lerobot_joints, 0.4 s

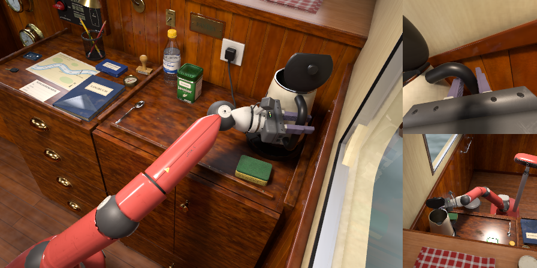R joints -108 -39 -104 51 -107 51 -113, 563 -536 1049, 46 -89 -5, -88 -44 -16, 27. Torso joints 180. Camera -79 -517 1544, 66 28 -70, 46 -89 8
{"j1.pos": -108.1, "j2.pos": -38.8, "j3.pos": -103.9, "j4.pos": 50.7, "j5.pos": -107.3, "j6.pos": 50.6, "j7.pos": -112.6, "grip.pos": 25, "t1.pos": 180.0}

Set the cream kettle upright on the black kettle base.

{"j1.pos": -104.7, "j2.pos": -38.0, "j3.pos": -103.9, "j4.pos": 57.3, "j5.pos": -108.9, "j6.pos": 50.1, "j7.pos": -105.5, "grip.pos": 0, "t1.pos": 180.5}
